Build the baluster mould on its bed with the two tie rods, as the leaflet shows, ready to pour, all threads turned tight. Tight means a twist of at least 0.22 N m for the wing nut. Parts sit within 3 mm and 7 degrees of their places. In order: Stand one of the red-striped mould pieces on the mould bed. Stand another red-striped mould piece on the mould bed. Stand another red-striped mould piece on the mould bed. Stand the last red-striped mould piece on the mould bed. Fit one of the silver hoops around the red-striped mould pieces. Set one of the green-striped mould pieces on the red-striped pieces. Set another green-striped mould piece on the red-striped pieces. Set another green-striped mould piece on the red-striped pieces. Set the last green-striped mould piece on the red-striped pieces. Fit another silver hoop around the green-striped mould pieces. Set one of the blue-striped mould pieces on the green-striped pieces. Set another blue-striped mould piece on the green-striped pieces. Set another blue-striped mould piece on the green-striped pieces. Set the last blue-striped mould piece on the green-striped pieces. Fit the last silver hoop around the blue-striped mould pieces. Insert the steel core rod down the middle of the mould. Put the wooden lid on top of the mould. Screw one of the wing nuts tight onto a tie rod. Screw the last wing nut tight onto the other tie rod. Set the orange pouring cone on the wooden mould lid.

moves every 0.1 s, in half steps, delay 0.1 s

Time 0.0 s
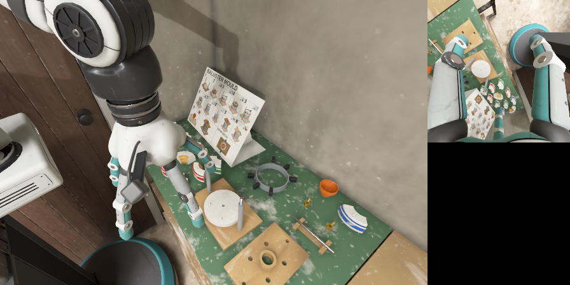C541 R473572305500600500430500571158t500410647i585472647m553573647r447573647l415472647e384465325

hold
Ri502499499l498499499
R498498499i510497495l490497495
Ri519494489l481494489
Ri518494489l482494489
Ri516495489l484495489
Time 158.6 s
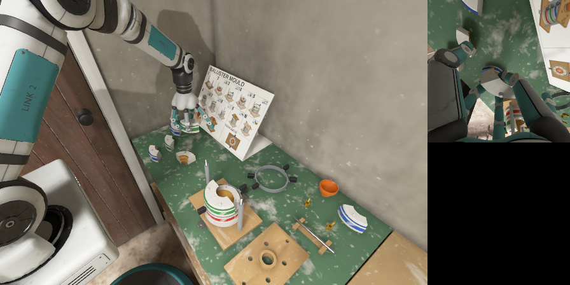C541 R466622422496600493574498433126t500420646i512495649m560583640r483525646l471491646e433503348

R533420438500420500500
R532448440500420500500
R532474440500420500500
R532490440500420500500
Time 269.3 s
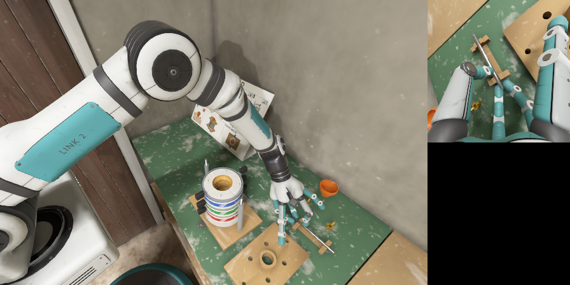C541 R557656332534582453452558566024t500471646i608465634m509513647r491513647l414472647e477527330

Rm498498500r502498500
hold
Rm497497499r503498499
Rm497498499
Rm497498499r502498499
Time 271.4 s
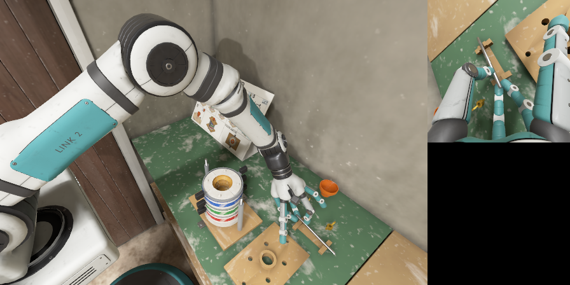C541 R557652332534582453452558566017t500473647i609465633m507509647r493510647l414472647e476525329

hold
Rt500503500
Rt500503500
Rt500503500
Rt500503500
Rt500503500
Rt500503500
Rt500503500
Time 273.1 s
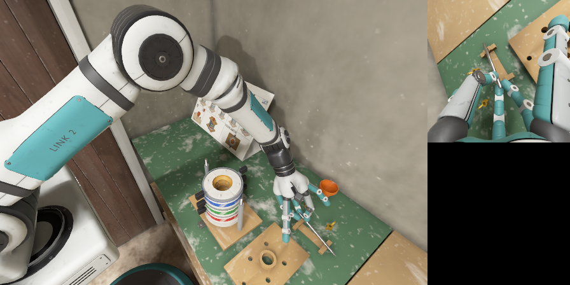C541 R558647331534582453452558566010t500486648i609465633m506510648r494510647l414472647e475522327

R508472484t500504499
R511468483
R513466480t500504499
R516466475t500504499
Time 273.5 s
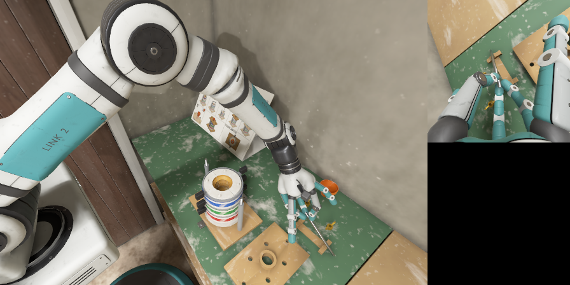C541 R560641328534582453452558566007t500489648i609465633m506510648r494510647l414472647e474518325

R520462470t500504499
R521458468t500505498
R516456475t500506497
R510460485t500507496
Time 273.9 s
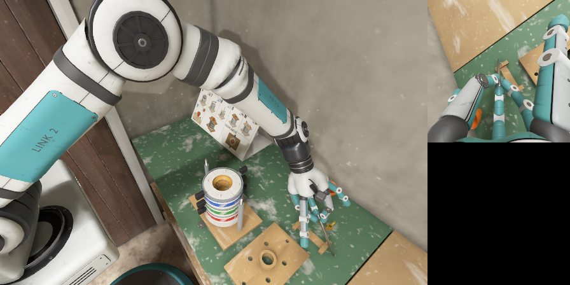C541 R565633322534582454452558566006t500491647i609465633m506510648r494510647l414472647e473515321

R502468494t500508496
R496468499502500501500
R483446503503504502500
R468416508507510504500
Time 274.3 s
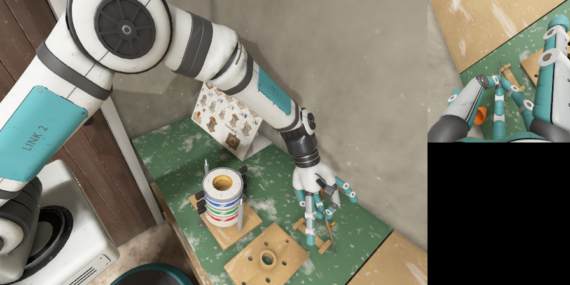C541 R565626321533582454451557567006t500493646i609465633m506511648r494512648l414472647e471511319

R446396517512518508500
R427392524517524511500
R411394530521528512500
R401400533523532513500
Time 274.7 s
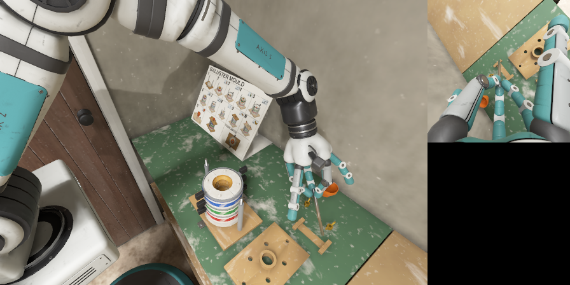C541 R552605325523588459459547578006t500494646i609465633m506511648r494512648l414472647e460499315

R391410534526536512500
R386422535528538511500
R380448536532540509500
R377474538533540508500
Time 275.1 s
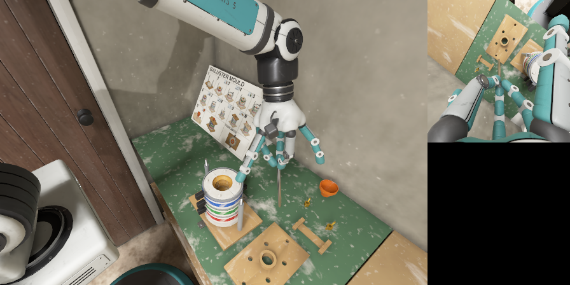C541 R529587333508596473478528594006t500494646i609465633m506512648r493512648l414472647e443487309

R382490537530538505500
R393496532528534504500
R415500523524528504500
R440500515518520502500
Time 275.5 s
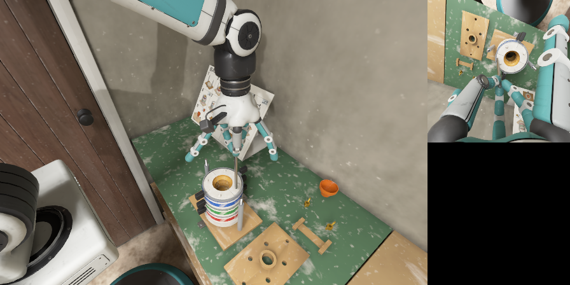C541 R505585341501600493503506600006t500494646i609465633m506512648r493512648l414472647e426480302

R465504510509512501500
R482506505504506501500
hold
R499502497
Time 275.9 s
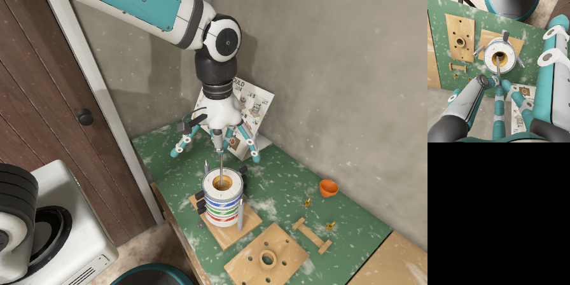C541 R499586344500600500511500599006t500494646i609465633m507512648r493512648l414472647e419479298

R499500497
hold
hold
R499498497502500501500
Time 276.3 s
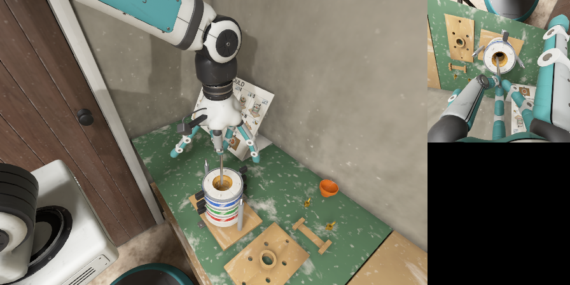C541 R499587343500600500511500599006t500494646i609465633m507512648r493512648l414472647e419479298

R499498497504500501500
R499500497508500498500
R501500496511500498500
R499498494513500499500
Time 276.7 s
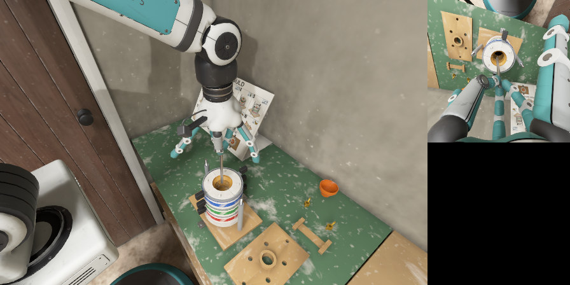C541 R499587344501600504511496599006t500494646i609465633m507512648r493512648l414472647e419479298

R501498496514500497500
R498498496510500499500
R499498497506500499500
hold
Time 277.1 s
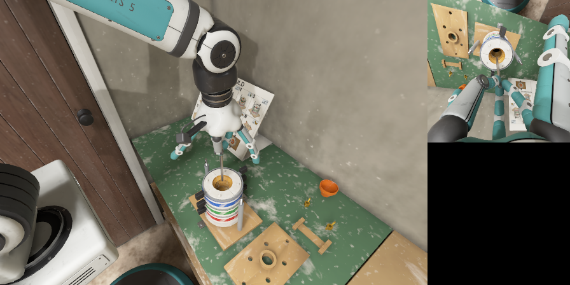C541 R499587343501599512511488599006t500494646i609465633m507512648r493512648l414472647e416478296

hold
hold
hold
hold
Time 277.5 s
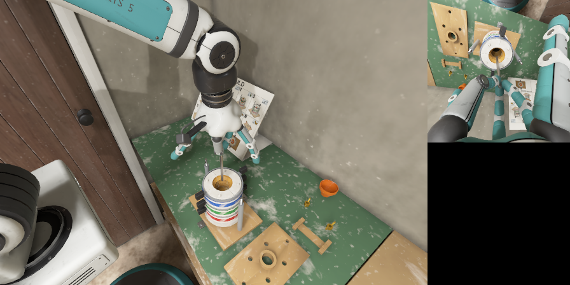C541 R499587343502599512511488599006t500494646i609465633m507512648r493512648l414472647e416478296

hold
hold
hold
hold
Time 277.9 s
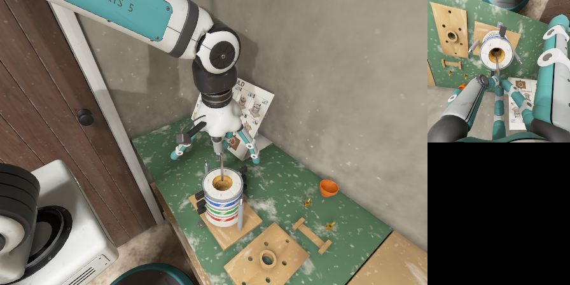C541 R499587343502599512511488599006t500494646i609465633m507512648r493512648l414472647e416478296

hold
R498506499
R498514499
R498532499
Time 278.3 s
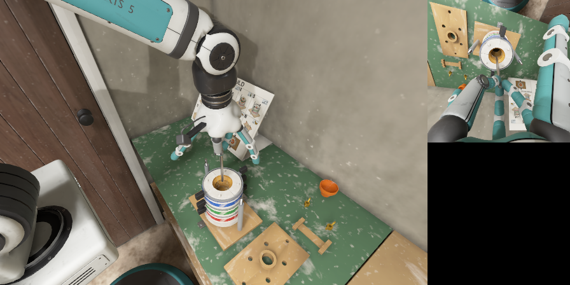C541 R498588343502599512511488599006t500494646i609465633m507512648r493512648l414472647e416478296

R500550500
R500566500
R499574497
R499578497
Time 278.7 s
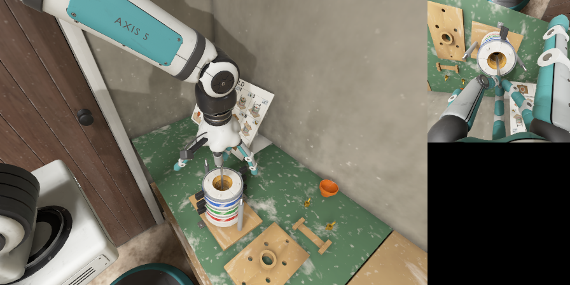C541 R498600344502599512511488599006t500494646i609465633m507512648r493512648l414472647e421479299

R498576499
R498570499
R499558497
R499538497
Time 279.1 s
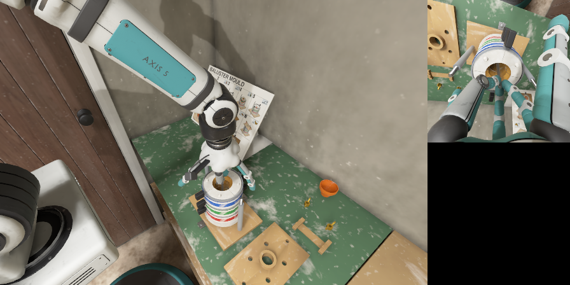C541 R498616344502599512511488599006t500494646i609465633m507512648r493512648l414472647e431482303

R499520497
R498508499
hold
hold
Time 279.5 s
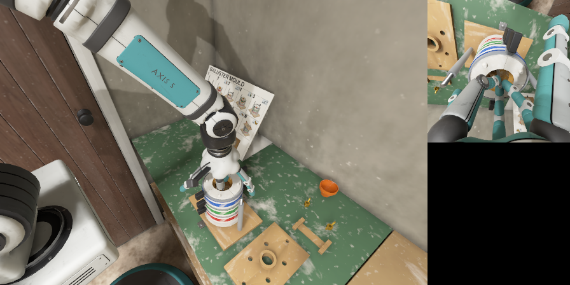C541 R499620344502599512511488599006t500494646i609465633m507512648r493512648l414472647e435483305

R499496497
hold
hold
hold
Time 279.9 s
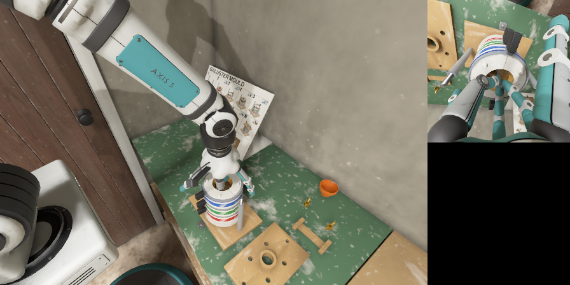C541 R499620344502599512511488599006t500494646i609465633m507512648r493512648l414472647e435483305

hold
R498500499
hold
R499502497
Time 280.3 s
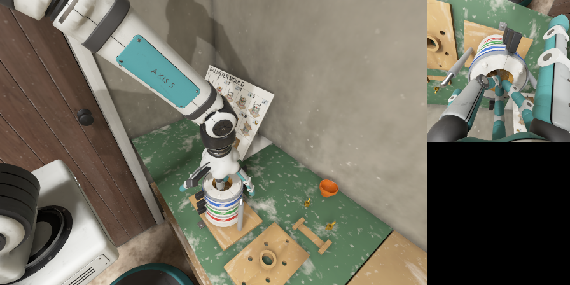C541 R498620344502599512511488599006t500494646i609465633m507512648r493512648l414472647e435483305

hold
hold
R500502500
R498504499
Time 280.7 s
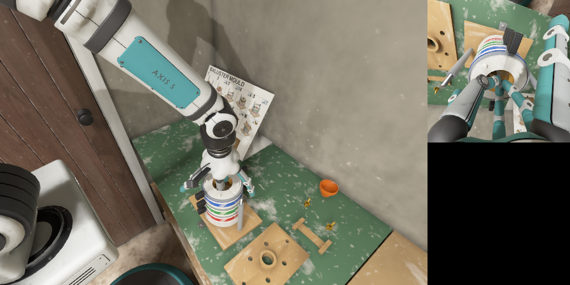C541 R499621344502599512511488599006t500494646i609465633m507512648r493512648l414472647e435484305

R498504499
R499502497
R499502497
R499500497502500501500
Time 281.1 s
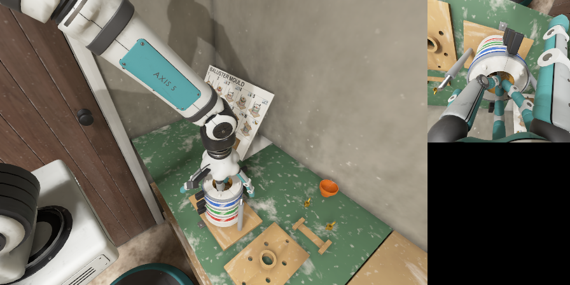C541 R499622344502599512511488599006t500494646i609465633m507512648r493512648l414472647e436484306

R499500497
R501498496
hold
hold
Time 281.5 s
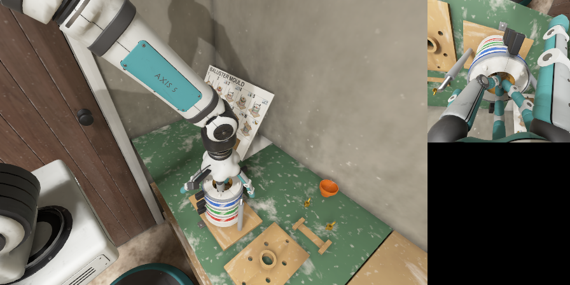C541 R499622344501599513511487599006t500494646i609465633m507512648r493512648l414472647e437484306

hold
Rt500499500m499498499r501498499
hold
hold
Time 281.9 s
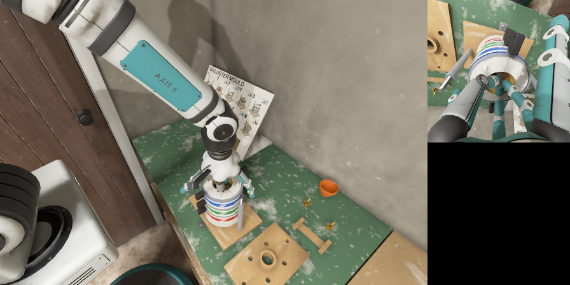C541 R499622343501599513511487599007t500493647i609465633m507512648r493512648l414472647e437484306

Rt500502499
hold
Rr501499499
hold
hold
Rt500499500m501501500r499501500
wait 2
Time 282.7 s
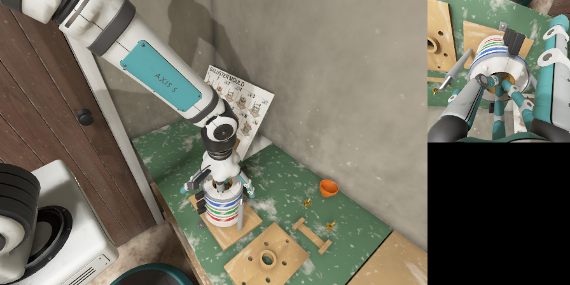C541 R499622343501599513511487599008t500492647i609465633m507512648r493512648l414472647e437484306

Rt500499500r500501500
Rm501501500r499501500
Rm501500500r499500500
Rt500499500m501500500
Rm501500500r499500500
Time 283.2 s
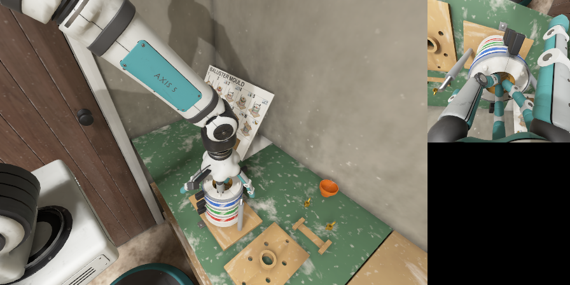C541 R499622343501599513511487599011t500490647i609465633m509512648r491513648l414472647e437484306

hold
Rt500499500
hold
Rm501501500
Rt500497500m501502500r498502500
hold
Rt500497500m501502500
Rt500497500m501502500
Rm502502500
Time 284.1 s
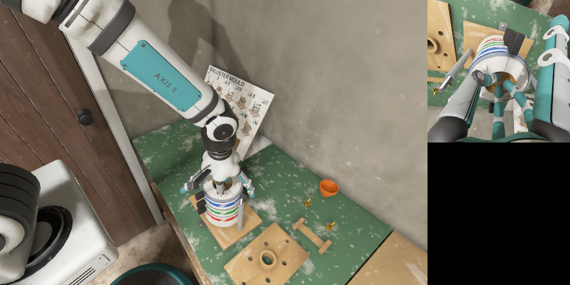C541 R499622343501599513511487599016t500487646i609465633m510514648r489515648l414472647e436484306

R499496497t500497500
R499494497t500497500
R499492497m500500499
R498488499t500497500
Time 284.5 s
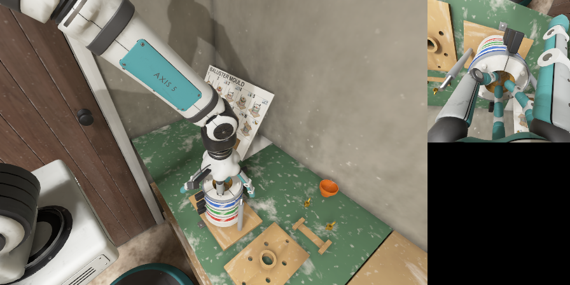C541 R499621343501599513511487599020t500485646i609465633m512516648r489515648l414472647e436484306

R498474499t500496501m499499499
R499458497t500498500
R499446497t500500501
R498440499
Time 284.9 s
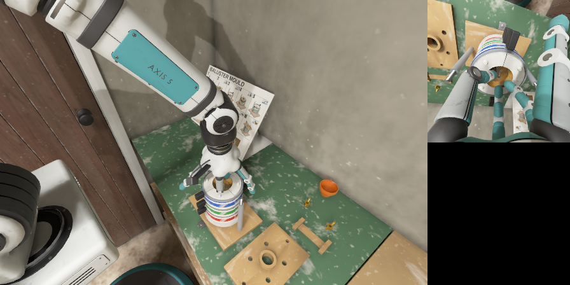C541 R499616343501599513511487599022t500481646i609465633m511515647r489515648l414472647e433482304

R498448499
R499460497
R499478497
hold
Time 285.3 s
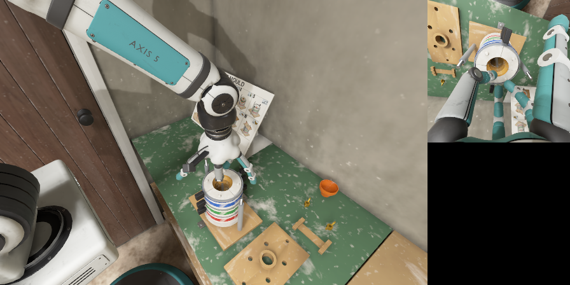C541 R498606343501599513511487599021t500482647i609465633m511515647r489515648l414472647e426480301

hold
hold
hold
R505498492t500498500i504499496m501501500r499501499l479493488
R513498480500504500500t500494500m503504500r497504499
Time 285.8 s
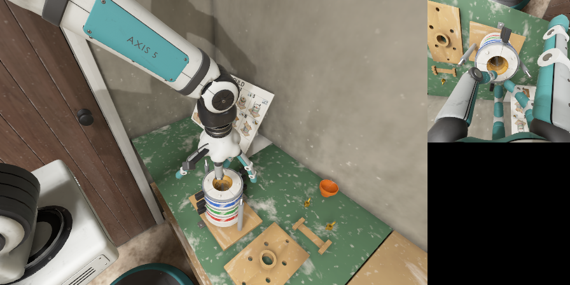C541 R498605343501599513511487599021t500482647i609465633m511515647r489515648l414472647e425480300

R531498456497510501500t500491500m505507500r495507499l483494489
R548500431494514501500t500489500m507509500r494509500l490497492
R563502412492518502500t500489500m507510500r493510500l492497493
R568510404490520501500t500489500m507510500r493510500
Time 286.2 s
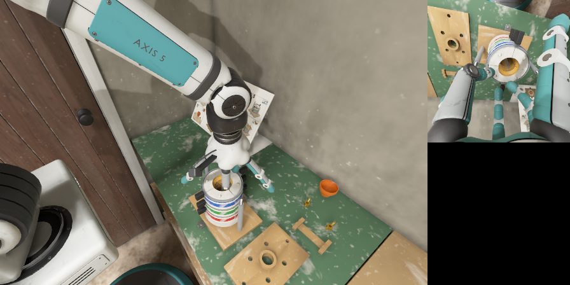C541 R505605335502599511517489598037t500473647i609465633m515521647r485521647l393465634e428481299

R571528403490522501500
R569550406490520501500
R563574415492518502500
R553590427492516502500
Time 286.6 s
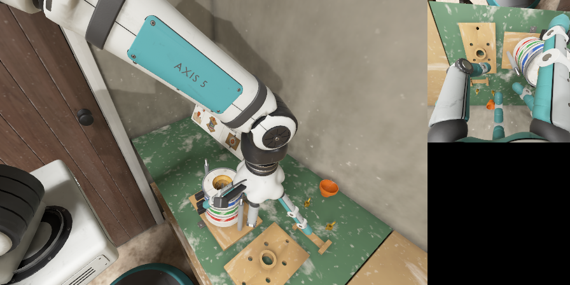C541 R520611315501600504531496595059t500462647i609465633m522530647r478530647l388463630e441485298

R535602451494510501500
R518604473497506501500
R505596489498502499500
R499582497
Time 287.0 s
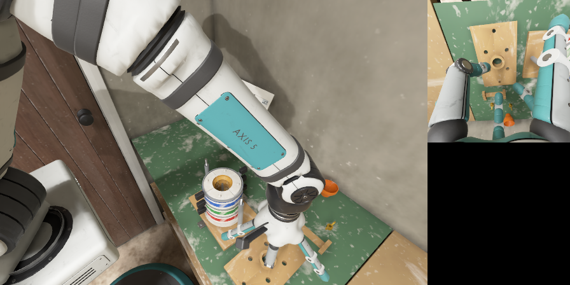C541 R528631303499600501539500592060t500462647i609465633m522531647r478531647l388463629e459495296

R497554501
R497528501
hold
hold
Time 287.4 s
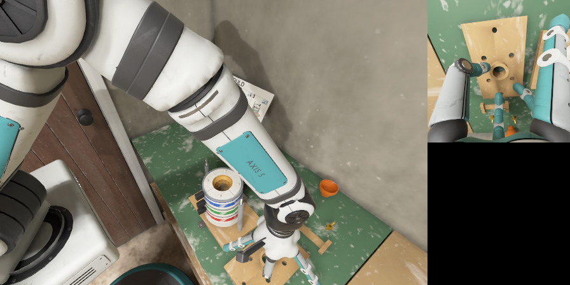C541 R528644303500600500539500592060t500462647i609465633m522531647r478531647l388463629e467501297

R498498499
hold
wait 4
R496498499
hold
